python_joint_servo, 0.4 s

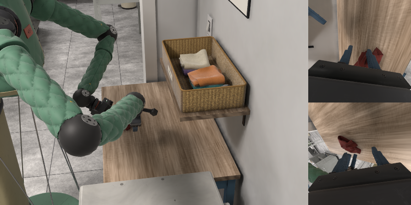R joints 65 56 -100 122 77 -40 62, 552 -117 910, -1 57 -82, 0 -82 -57, 71. L joints 54 30 -115 126 -17 -89 13, 488 -13 856, 80 -16 -58, -56 12 -82, 42. Torso joints 856. Base. Camera 495 -1550 1871, 9 85 -52, 99 -12 -3
right.servo_j([1.127, 0.977, -1.750, 2.123, 1.337, -0.691, 1.076])
right.gripper.move(0.071)
left.servo_j([0.934, 0.531, -2.014, 2.201, -0.297, -1.561, 0.231])
left.gripper.move(0.042)
torso.move(0.856)
base.move(0.000, 0.000, 0.000)

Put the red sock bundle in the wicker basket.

left.servo_j([0.928, 0.531, -1.953, 2.216, -0.168, -1.602, 0.259])
left.gripper.move(0.050)
